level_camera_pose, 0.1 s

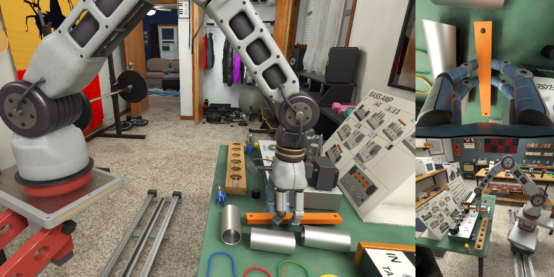R 175 362 478, 0 100 0, -2 0 100, 17, tips 18 -17 146, 18 16 146, -18 17 146, -18 -17 146. Camera 391, 0 34 94, 100 -1 0
R544590370500600500498500600017t500500500i500500500m500500500r500500500

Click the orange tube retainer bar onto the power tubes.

R544588370500600500498500600002t500525487i500463478m500464479r500538477
